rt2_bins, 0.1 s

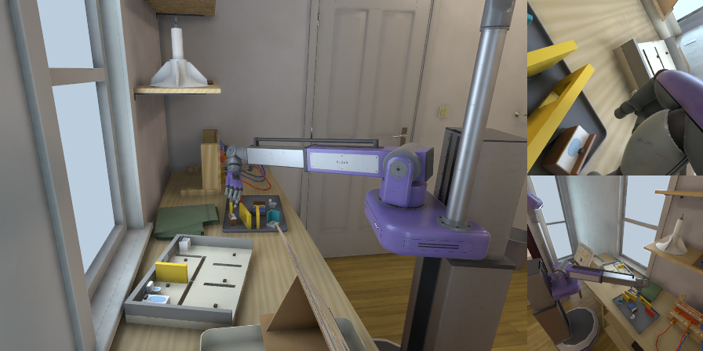R 674 -279 907, 24 10 -97, -39 92 0, 39, tips 15 8 122, 15 87 122, 6 36 87, -9 31 78, -18 32 71. Base. Camera 424 1068 1471, 8 -95 -30, -100 -9 1

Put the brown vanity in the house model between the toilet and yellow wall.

0 128 128 123 128 128 128 148 128 128 128 128 128 128 128 128 128 128 128 128 128 128 128 128 128 128
